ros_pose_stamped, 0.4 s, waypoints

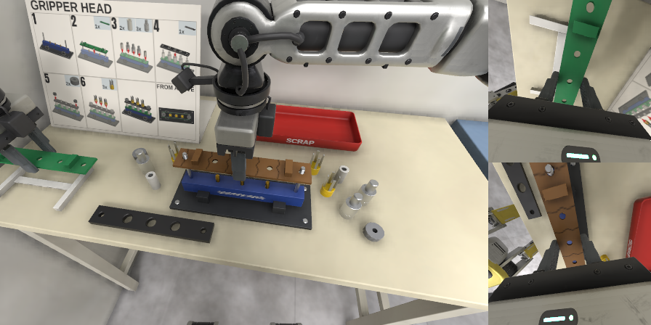R 366 8 964, 1 0 -100, 99 -14 0, 41. L 424 437 904, 0 0 -100, 99 -14 0, 42. Base. Head 1 49. Camera 118 1 1250, 65 1 -76, 1 -100 0
right_pose: {position: {x: 0.3657, y: 0.0082, z: 0.9639}, orientation: {x: 0.756, y: 0.654, z: 0.003, w: 0.000}}
right_gripper: {position: 0.0415}
left_pose: {position: {x: 0.4236, y: 0.4370, z: 0.9037}, orientation: {x: 0.755, y: 0.655, z: 0.000, w: 0.001}}
left_gripper: {position: 0.0415}
base: {forward: 0.0000, left: 0.0000, turn_left: 0.000}
head: {pan: 0.014, tilt: 0.857}

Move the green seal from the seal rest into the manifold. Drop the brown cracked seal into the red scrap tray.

right_pose: {position: {x: 0.3656, y: 0.0081, z: 0.9995}, orientation: {x: 0.756, y: 0.654, z: 0.002, w: 0.000}}
right_gripper: {position: 0.0013}
left_pose: {position: {x: 0.4238, y: 0.4370, z: 0.9284}, orientation: {x: 0.756, y: 0.655, z: 0.000, w: 0.000}}
left_gripper: {position: 0.0313}
